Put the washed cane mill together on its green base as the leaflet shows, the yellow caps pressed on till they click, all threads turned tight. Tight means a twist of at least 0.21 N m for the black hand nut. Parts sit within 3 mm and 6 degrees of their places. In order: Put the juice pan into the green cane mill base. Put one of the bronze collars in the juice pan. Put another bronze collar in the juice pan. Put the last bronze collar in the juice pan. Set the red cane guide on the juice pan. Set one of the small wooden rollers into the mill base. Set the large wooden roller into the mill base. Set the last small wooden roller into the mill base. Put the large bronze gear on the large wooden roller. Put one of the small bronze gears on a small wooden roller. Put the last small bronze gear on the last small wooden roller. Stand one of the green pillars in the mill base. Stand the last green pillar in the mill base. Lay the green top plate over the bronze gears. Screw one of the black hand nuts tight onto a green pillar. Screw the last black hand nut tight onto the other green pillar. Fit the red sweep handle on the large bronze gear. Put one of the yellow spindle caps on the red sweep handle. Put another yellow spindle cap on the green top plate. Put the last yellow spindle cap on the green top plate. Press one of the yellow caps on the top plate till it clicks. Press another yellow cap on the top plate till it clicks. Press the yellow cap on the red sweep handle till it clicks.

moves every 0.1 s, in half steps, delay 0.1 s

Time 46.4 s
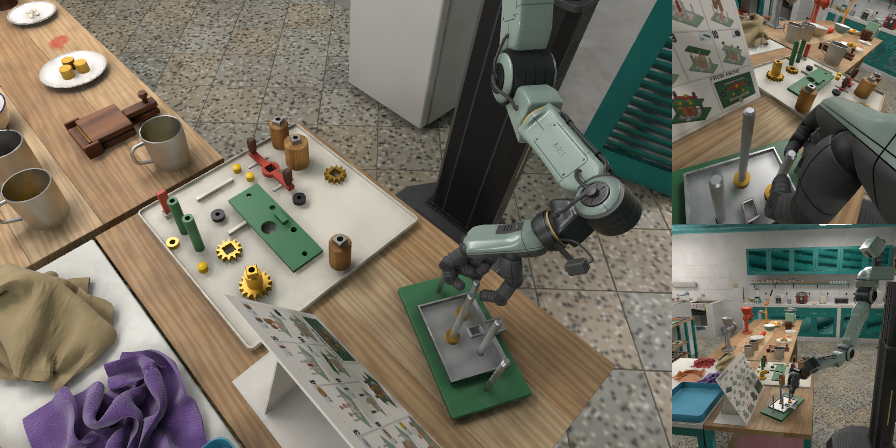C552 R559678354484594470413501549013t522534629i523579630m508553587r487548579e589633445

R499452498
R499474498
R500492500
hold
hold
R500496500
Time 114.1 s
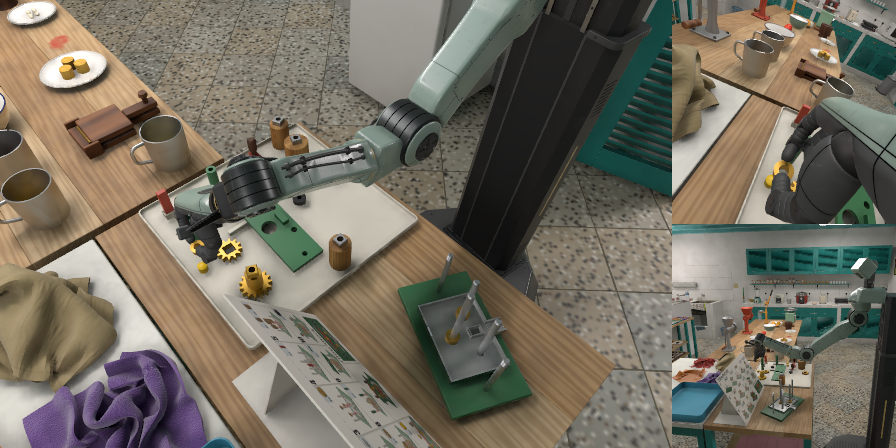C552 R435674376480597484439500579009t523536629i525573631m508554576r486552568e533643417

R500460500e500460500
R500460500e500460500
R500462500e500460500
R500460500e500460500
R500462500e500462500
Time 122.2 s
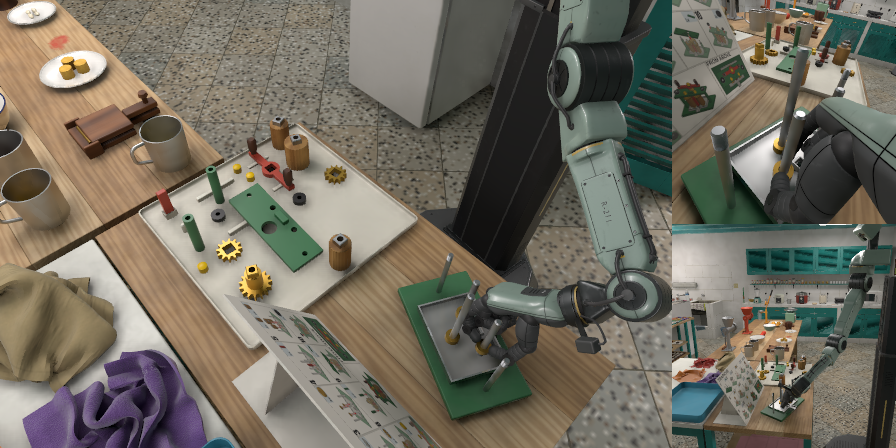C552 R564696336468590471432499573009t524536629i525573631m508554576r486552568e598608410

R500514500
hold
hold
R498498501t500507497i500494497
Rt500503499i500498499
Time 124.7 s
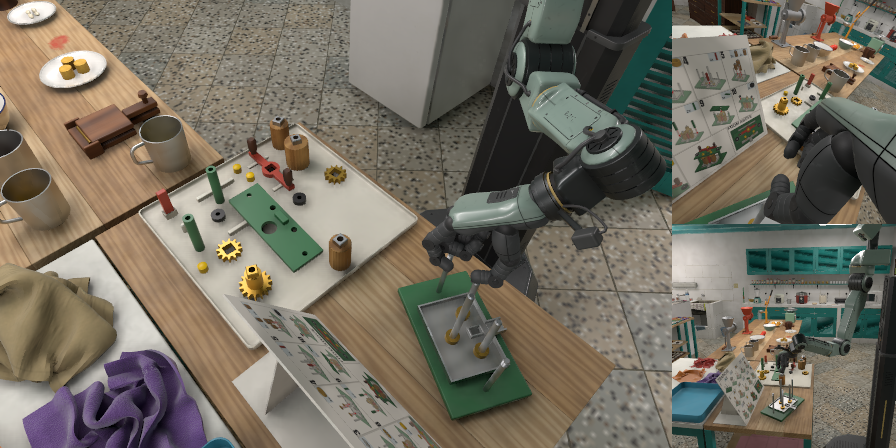C552 R544649346489596474409501542013t523534629i524579630m508552589r487548580e590620432

R415462541515452497500
R415460541518452498500
R415460541517454501500
R416460540517454501500
R417460542517452504500
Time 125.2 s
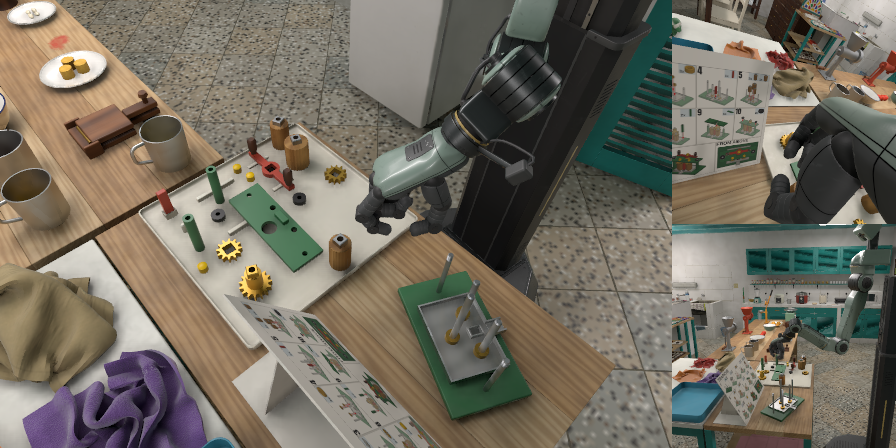C552 R521638358501599487400500498013t523534629i524579630m508552589r487548580e582622440

R417460542518452505500
R416460543518452505500
R413458542517450508500
R412458545517448511500
R411458546517448511500
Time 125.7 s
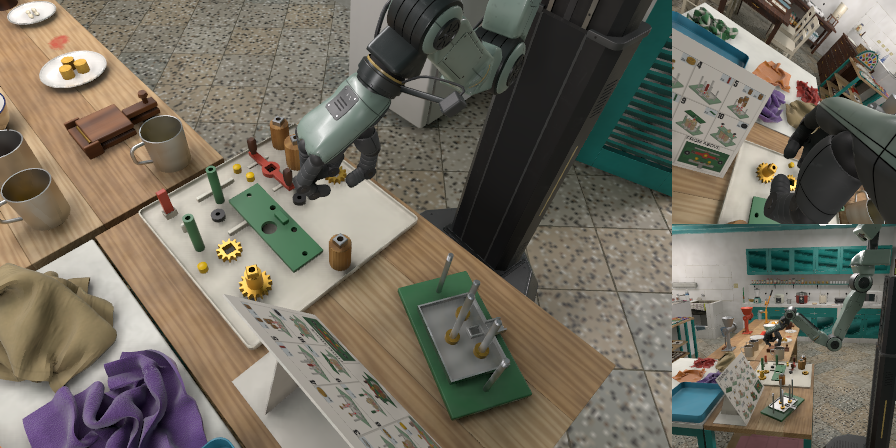C552 R497627370498600503412500452013t523534629i524579630m508552589r487548580e569620440

R411458546515448512500
R413458547514448515500
R415458548513448516500
R413458549511448517500
R413456549509448518500
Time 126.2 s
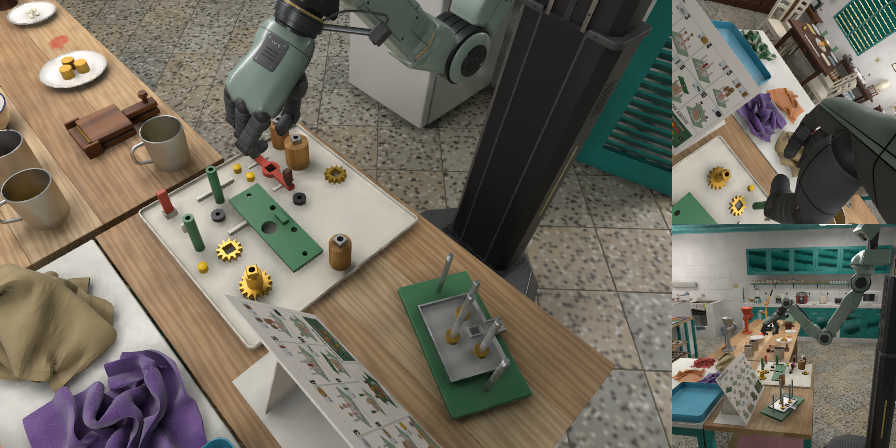C552 R472615383481598512446500416013t523534629i524579630m508552589r487548580e552614440

R413456549506448517500
R411458551505448518500
R412458552503448519500
R412458552503450519500
R412458552500450519500
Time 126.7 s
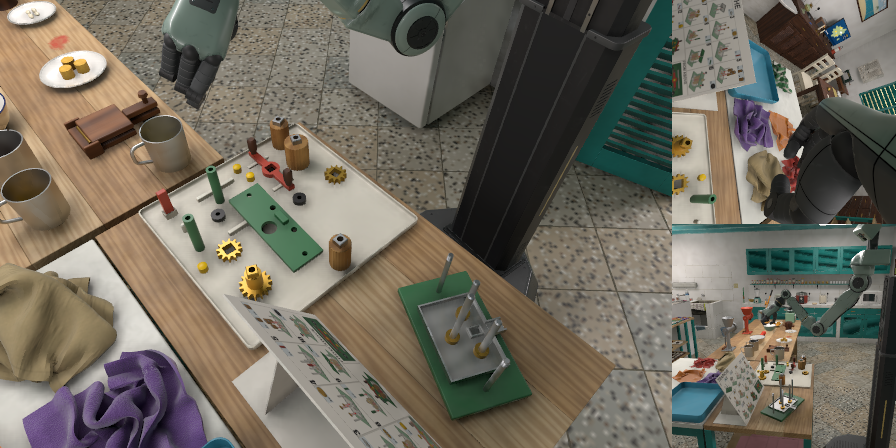C552 R447603397461592502493500400013t523534629i524579630m508552589r487548580e532604447

R412458552499448520500
R417462552496450519500
R425466546495456515500
R432468542494462513500
R442472535494468513500
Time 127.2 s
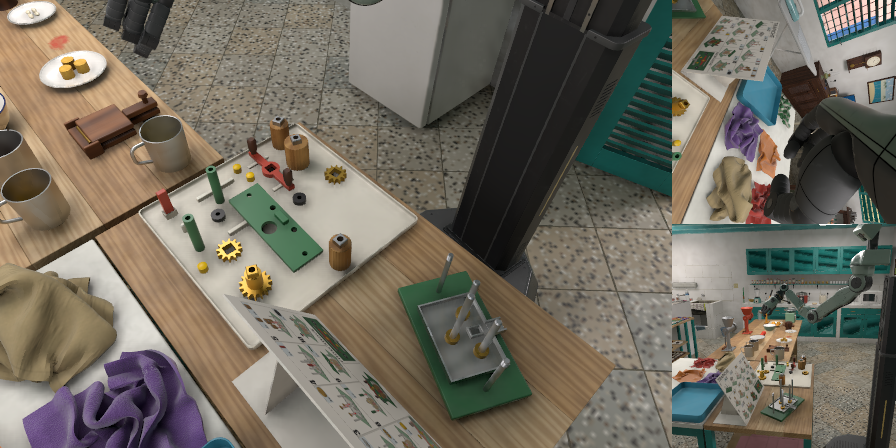C552 R424592410451584479538500408013t523534629i524579630m508552589r487548580e512586457

R450478530495472510500
R454480525497474509500
R457480526497476509500
R464482521497480507500
R467484519496484505500
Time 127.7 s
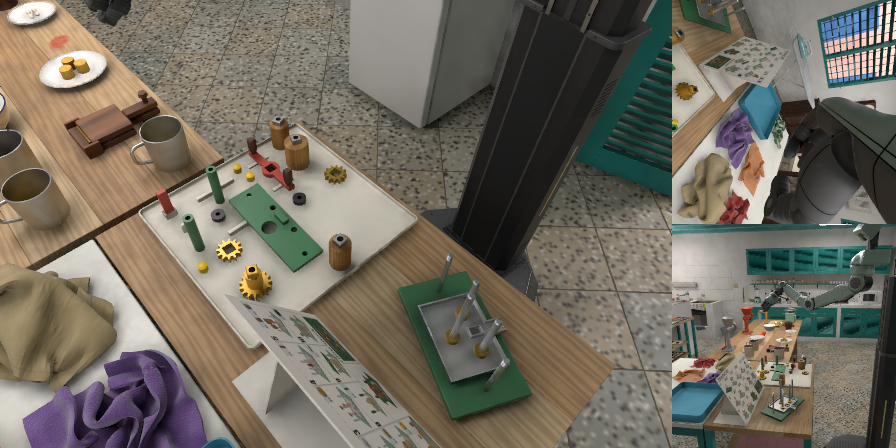C552 R411586417451578462561500421013t523534629i524579630m508552589r487548580e499566464

R475488516498486504500
R489494509499492503500
R498498501
hold
hold
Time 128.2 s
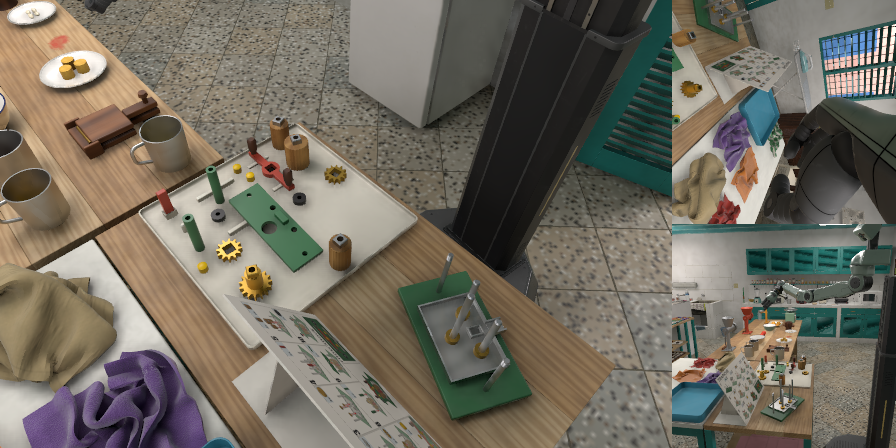C552 R407584419453577456568500426013t523534629i524579630m508552589r487548580e494552466

hold
hold
Rt500499502i499503504
Rt500490512i497514515
Rt499473519i496531519
Rt499464517i497535514
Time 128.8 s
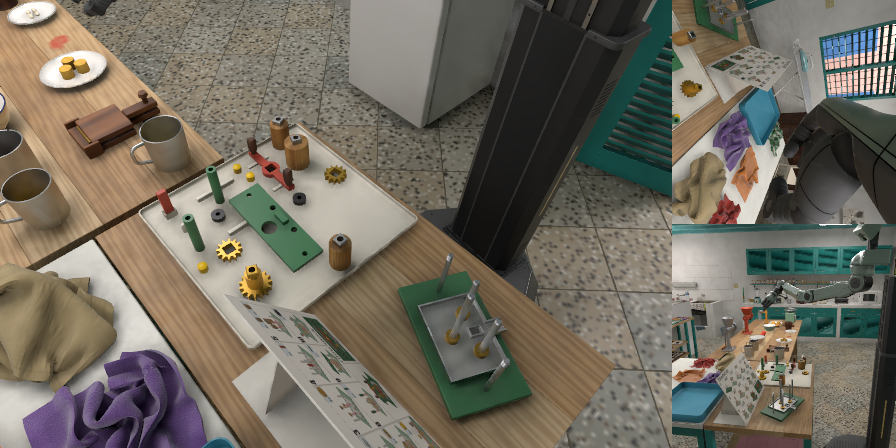C552 R407584419453577457568500426023t523528636i521588641m508552589r487548580e494553466

Rt498467508i499528504
Rt498479500i501514499
Rt498489498i501507498
hold
hold
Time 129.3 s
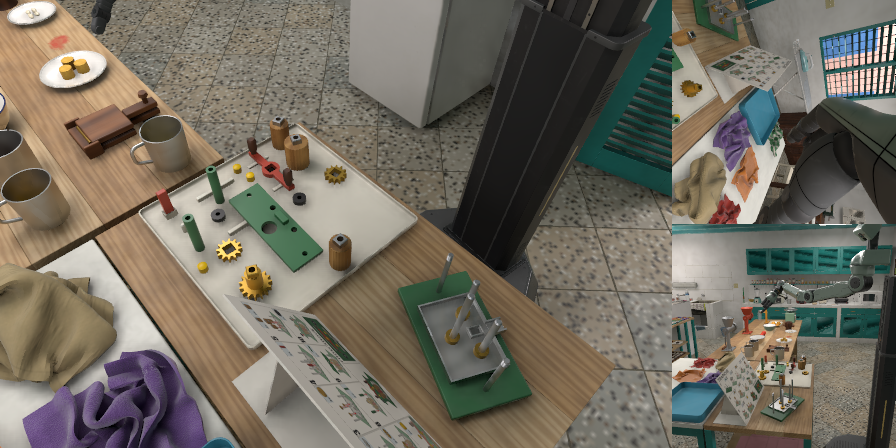C552 R407584419453577457568500426080t520487648i520621650m508552589r487548580e494553466

hold
R500502500
R500508500e500508500
R500514500e500516500
R500522500e500524500
R500528500e500528500
R500534500e500536500
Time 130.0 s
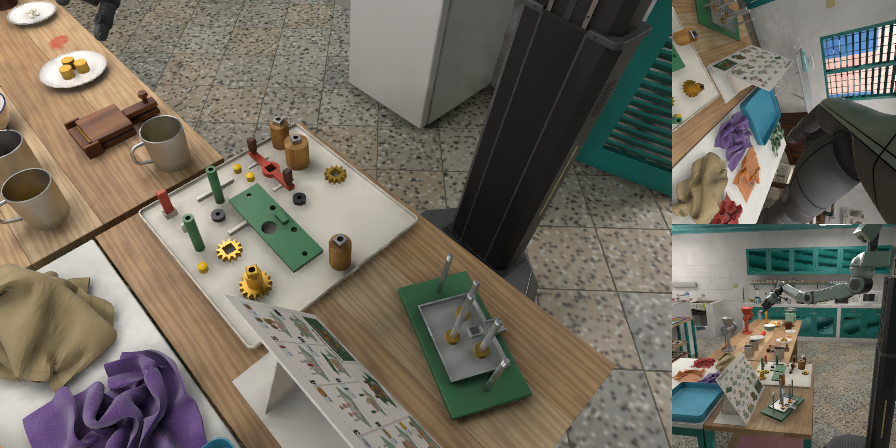C552 R407587419453577457568500426080t520487648i520621650m508552589r487548580e494556466

R500540500e500542500
R500546500e500546500
R500552500e502548499
R500552500e502548499
R500548500e500546500
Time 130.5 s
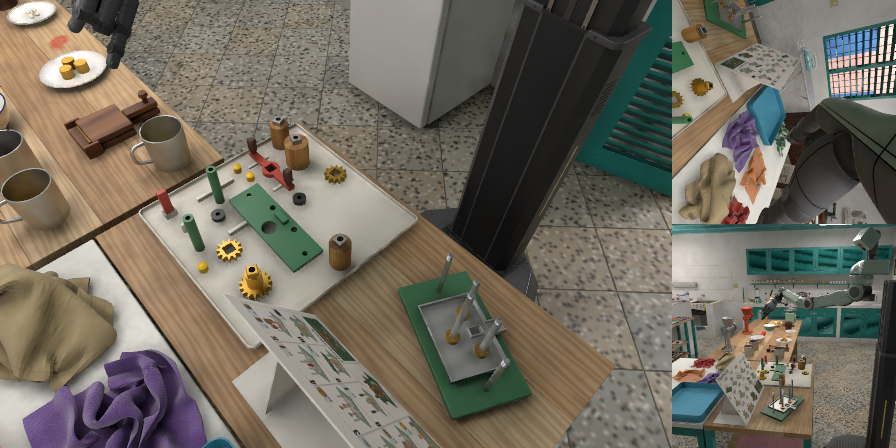C552 R407599419453577457568500426080t520487648i520621650m508552589r487548580e494567466

R500544500e500544500
R502546499e500546500
R502544499e500546500
R500544500e500544500
R500544500e500544500
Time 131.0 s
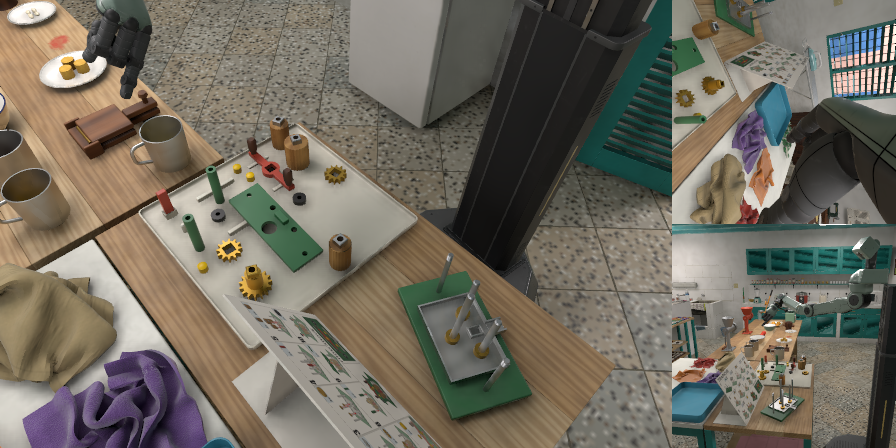C552 R407612419453577457568500426080t520487648i520621650m508552589r487548580e494580466

R500544500e500544500
R500544500e500544500
R500542500e500544500
R500542500e500544500
R500542500e500544500
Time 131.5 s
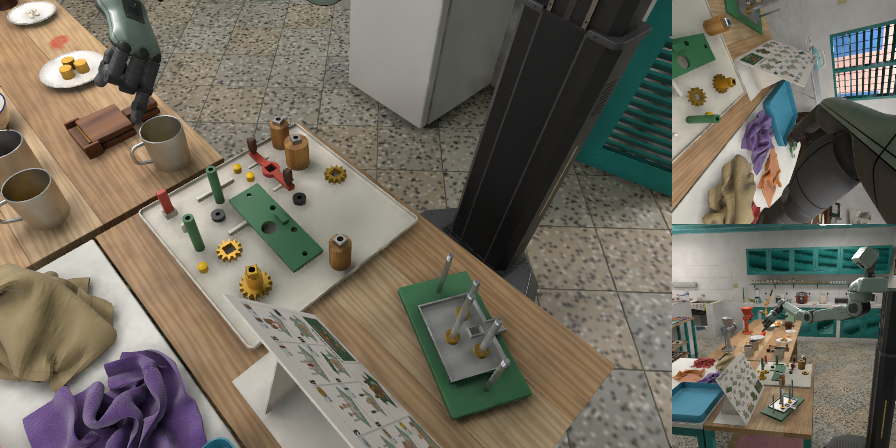C552 R406625419453577457568500426080t520487648i520621650m508552589r487548580e494592466

R500546500e500546500
R500546500e500546500
R502546499e500546500
R502540499e500544500
R500540500e500544500
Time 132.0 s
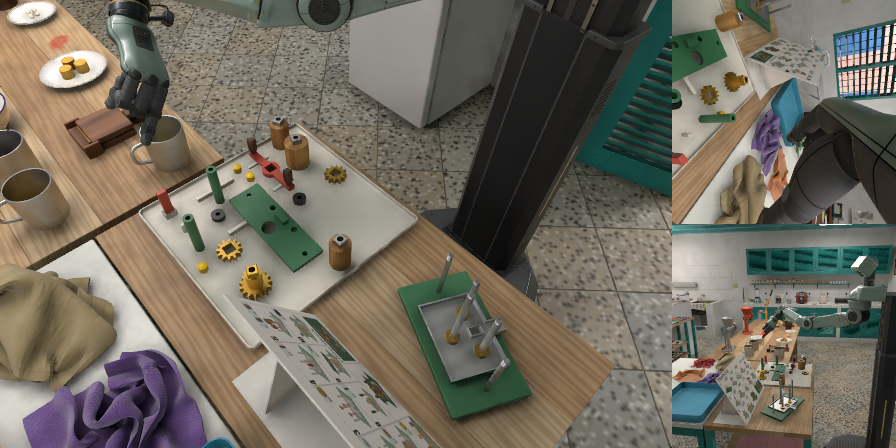C552 R406637419453577457568500426080t520487648i520621650m508552589r487548580e494605466

R500542500e500544500
R500546500e500546500
R500546500e500546500
R500546500e500546500
R500544500e500544500
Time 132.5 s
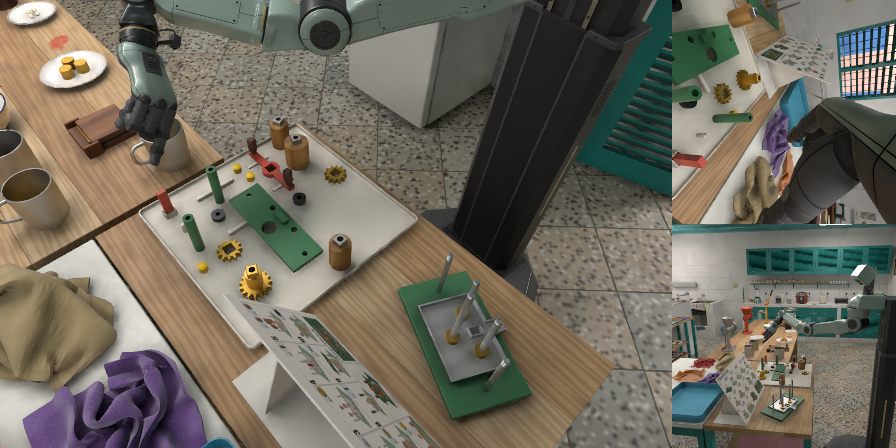C552 R406649419453577457568500426080t520487648i520621650m508552589r487548580e494617466

R500544500e500544500
R500544500e500546500
R500544500e500546500
R500544500e500546500
R500542500e500546500
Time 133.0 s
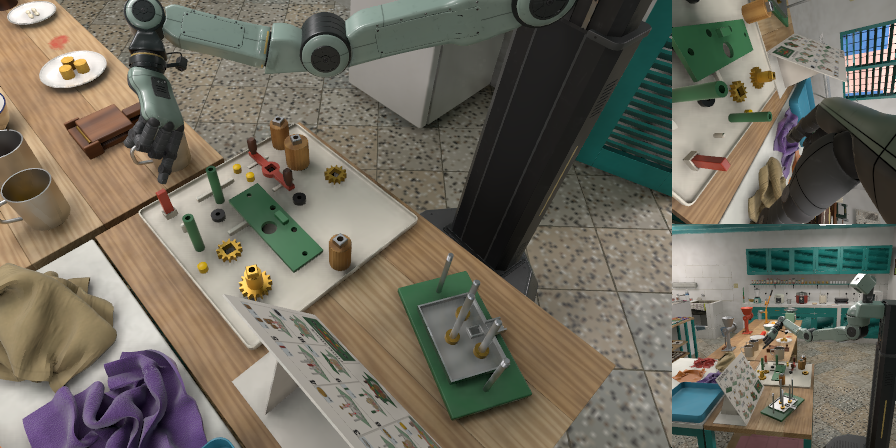C552 R406662419453577457568500426080t520487648i520621650m508552589r487548580e494630466

R500540500e500544500
R500534500e500542500
R502528499e500534500
R500520500e500524500
R500514500
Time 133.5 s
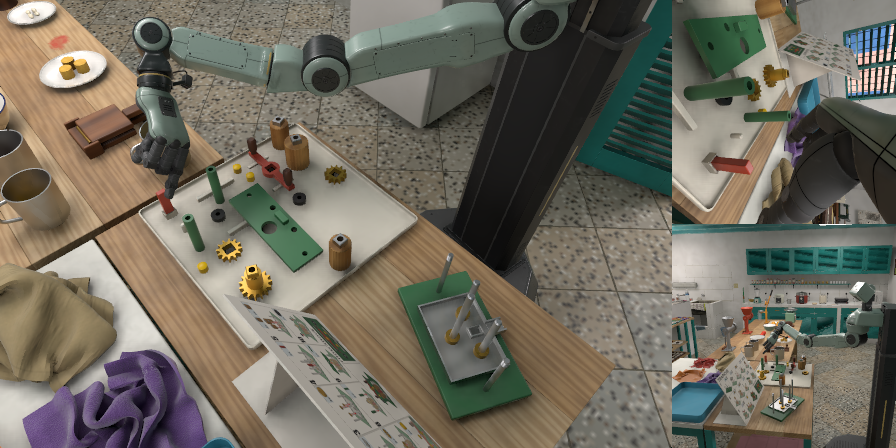C552 R407672419453577457568500426080t520487648i520621650m508552589r487548580e494641466

hold
hold
hold
R500512500i499500500
R500522500t500504501i500497500
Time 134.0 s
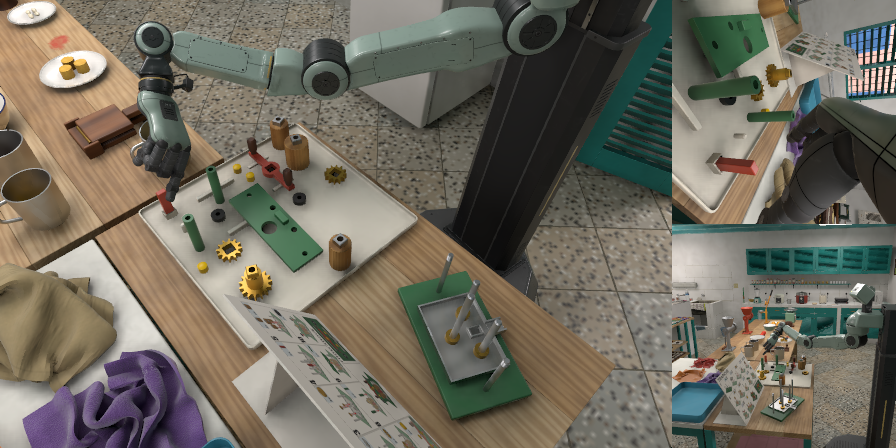C552 R407673419453577457568500426080t520487648i520621650m508552589r487548580e494642466

R500524500t500507501i500494500
R501520502t500510501i500491500
Rt500510500i500490500
R500504500t500511500i500490500
Rt500511500i500489500
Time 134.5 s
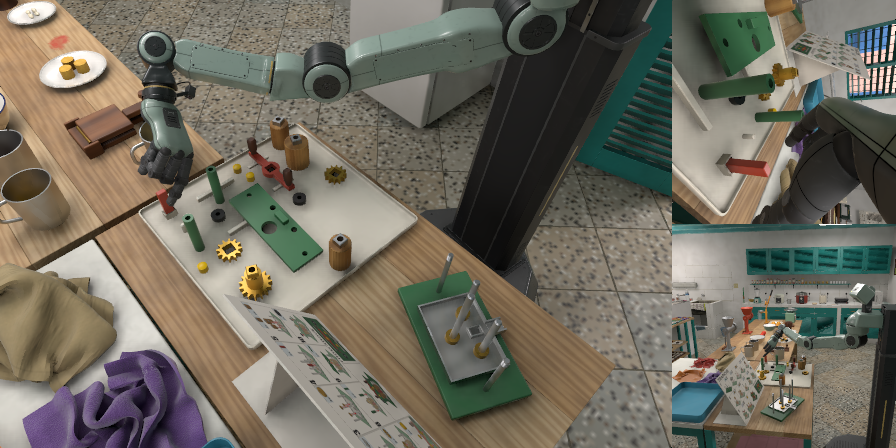C552 R407678419453577457568500426065t520497649i520611650m508552589r487548580e495644466

Rt500511500i500489500
Rt500511500i500489500
Rt500511500i500489500
Rt500510500i500489500
Rt500510500i500489500
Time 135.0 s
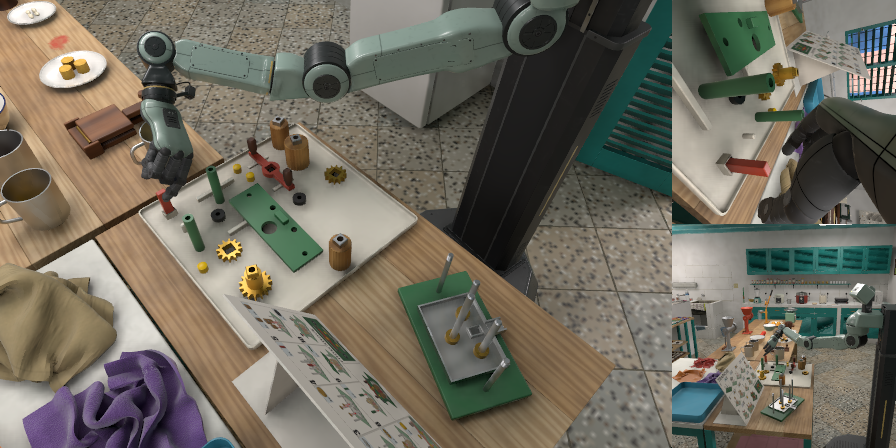C552 R406678419453577457568500426040t520514649i520594650m508552589r487548580e495644466

Rt499510500i500489500
Rt499510500i500494500
Rt500510500i501495500
Rt500500499i500496499
Rt501504499i501491498m500500498r500500498
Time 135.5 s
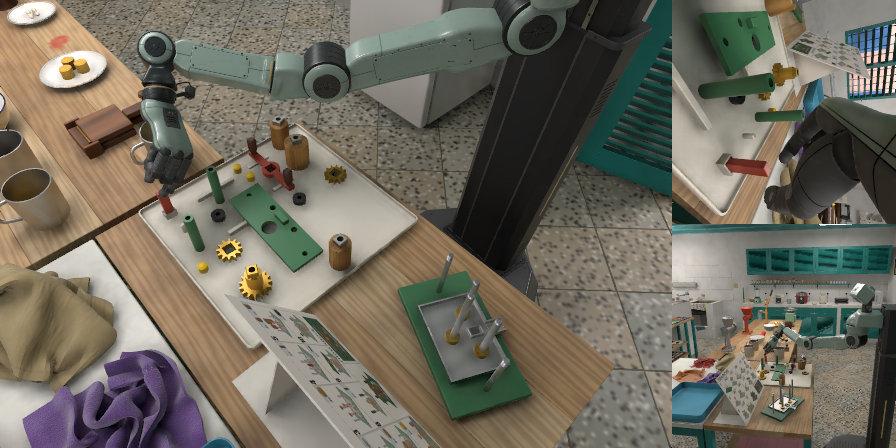C552 R406678419453577457568500426019t519529649i520581650m508552589r487548580e495644466

Rt500501500i500499500m500501500r500500501
Rt500503501r500500501
Rt500503501r500500501
Rt500503499i500497499
Rt500502500i499500500
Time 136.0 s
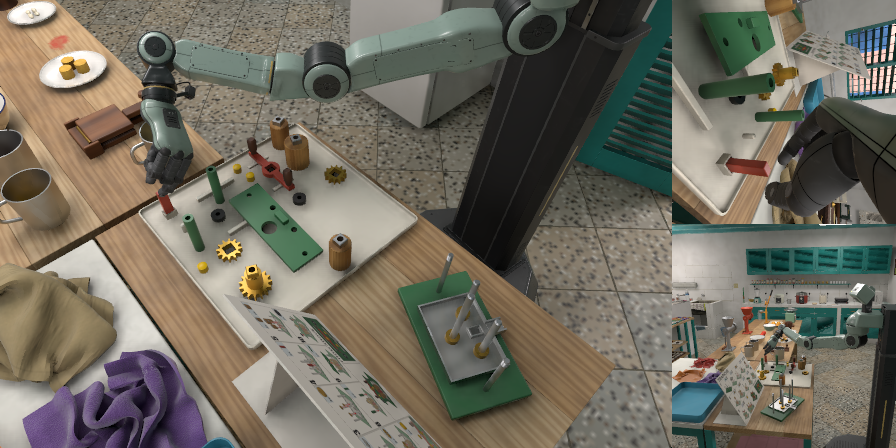C552 R406678419453577457568500426015t520532649i521578650m508553589r487548580e495644466

hold
hold
Ri500501500
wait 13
R502506499500502500500
R503518498498506501500
R502526496498506501500
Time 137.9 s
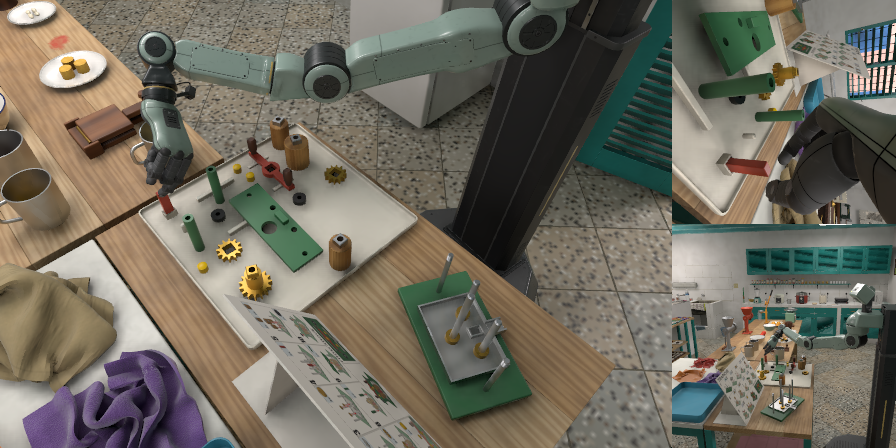C552 R407679419452577457567500426013t520534649i521578650m508553589r487548580e495645466

R501526497
R501520497t500505499i500497500
R502514499t500506499i501496500
R500508500t500506500i501495500
R500504500i501495500
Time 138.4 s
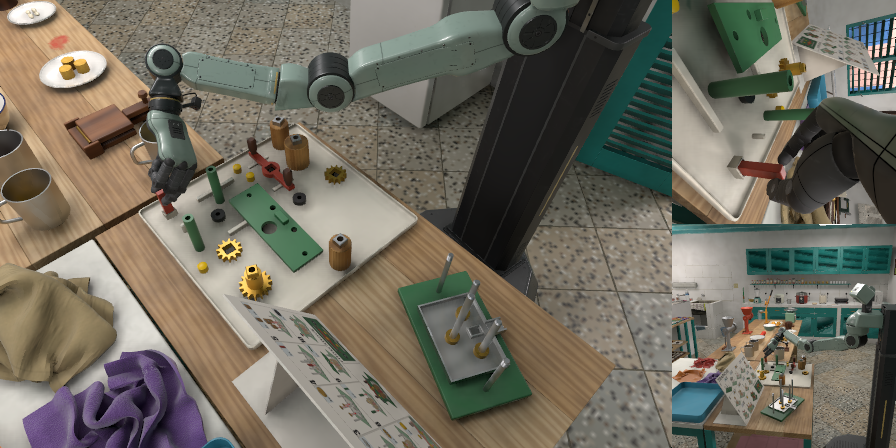C552 R407685418451576458565500424009t520537648i521576650m508553589r487548580e497650466

Rt500503500i500496500
Rt500504500i500496500
R500500500t500503500
Rt500504499i500496499r500500499
Rt500508497i501492497m500499496r500500497
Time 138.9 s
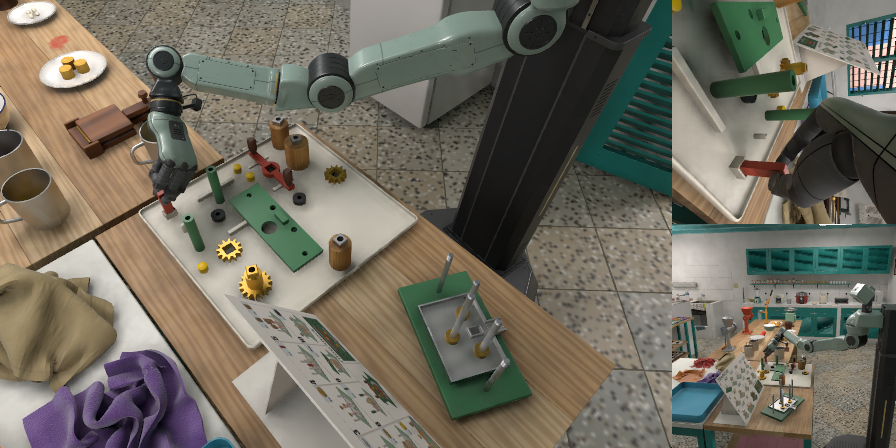C552 R407685418451576458565500424001t520542649i521571650m508553589r487548580e497650466

Rt501512496i502488496r500500496
hold
Rt501512496m500500496r500500497
R501490502m500500496r500500497
R501476502m500500496r500500497
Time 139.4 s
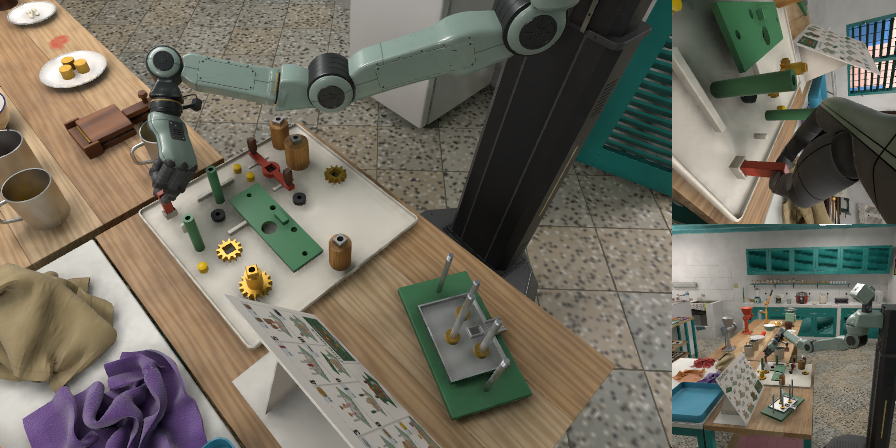C552 R407685418451576458565500424000t520543648i522569650m508552585r487549575e497650466

R500468500t501511497m500500496r500501497
R500468500m500500496r500501497
R500478500
R500490500m500501497r500501497
hold
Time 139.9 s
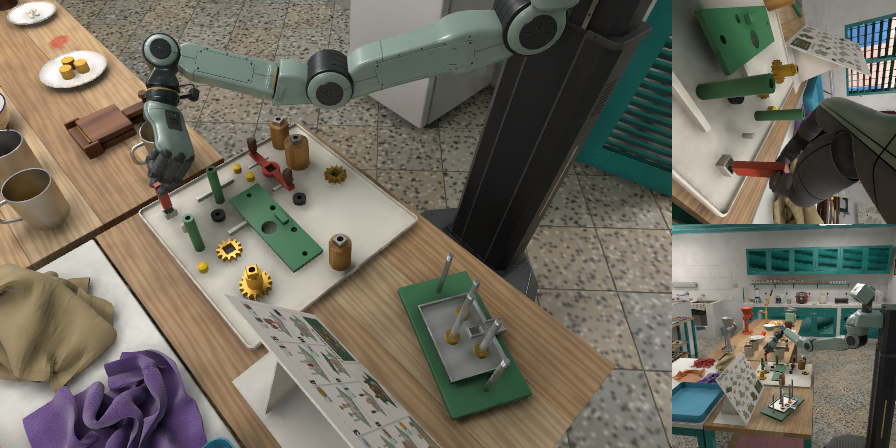C552 R407679419451576458565500424000t520543648i522569650m508553578r487550571e496648466

hold
Rm500501499r500501498
R500496500
R500490500e500492500
R500482500e500482500
R502474499e500474500
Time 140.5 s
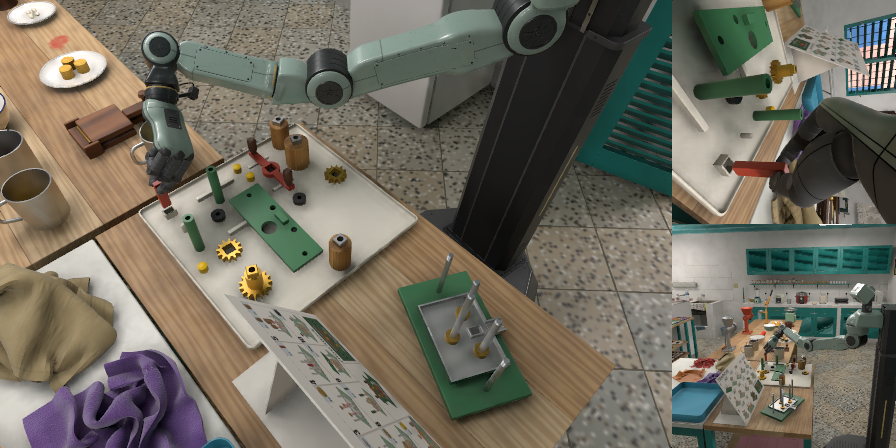C552 R407678419451576458565500424000t520543648i522569650m508554576r487551567e496648466

R502468499e502468499
R500462500e500462500
R500458500e500460500
R501452502e500458500
R500450500e500456500
